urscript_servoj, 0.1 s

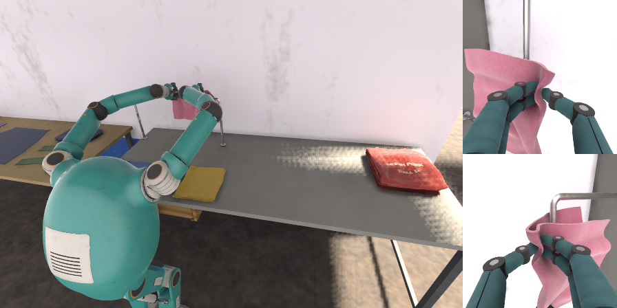R joints 137 57 -100 81 53 -50 -104, 774 -147 1200, 94 0 -34, -34 0 -94, 2, tips 0 -11 143, 12 9 146, -12 8 146. L joints 129 38 -81 67 -135 64 71, 777 22 1200, 94 2 -35, 35 0 94, 3, tips 0 10 143, 12 -10 145, -12 -10 146. Torso joints 414. Base. Camera -531 -678 1683, 80 23 -55, 24 -97 -6
servoj([2.3953, 0.9982, -1.7503, 1.4217, 0.9191, -0.8722, -1.8068]) # right
rq_move(250) # right
set_thumb([0.000, -0.011, 0.143]) # right
set_index([0.012, 0.009, 0.146]) # right
set_middle([-0.012, 0.008, 0.146]) # right
servoj([2.2564, 0.6552, -1.4082, 1.1704, -2.3526, 1.1246, 1.2420]) # left
rq_move(249) # left
set_thumb([0.000, 0.010, 0.143]) # left
set_index([0.012, -0.010, 0.145]) # left
set_middle([-0.012, -0.010, 0.146]) # left
set_torso([0.414])
set_base([0.000, 0.000, 0.0000])

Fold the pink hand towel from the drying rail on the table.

servoj([2.4537, 1.0079, -1.7324, 1.3979, 1.1221, -0.9328, -1.9625]) # right
rq_move(255) # right
set_thumb([0.000, -0.004, 0.140]) # right
set_index([0.012, 0.000, 0.142]) # right
set_middle([-0.012, 0.000, 0.142]) # right
servoj([2.3041, 0.6550, -1.3700, 1.1410, -2.2114, 1.1993, 1.1339]) # left
rq_move(255) # left
set_thumb([0.000, 0.002, 0.140]) # left
set_index([0.012, -0.003, 0.143]) # left
set_middle([-0.012, -0.003, 0.143]) # left
